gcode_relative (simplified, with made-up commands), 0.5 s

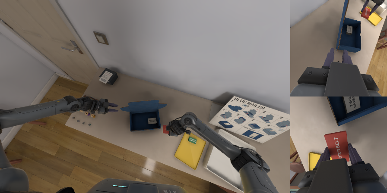R 291 -181 990, 0 0 -100, 100 0 0, 59. L 400 236 1077, 11 -72 -68, -98 -19 4, 29. Base. Head 5 69. Camera 216 5 1840, 36 3 -93, 9 -100 0

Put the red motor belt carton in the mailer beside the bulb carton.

T1 G91 G1 X24.5 Y111.1 Z-1.3 A0.0 B0.0 C5.2 S55.2
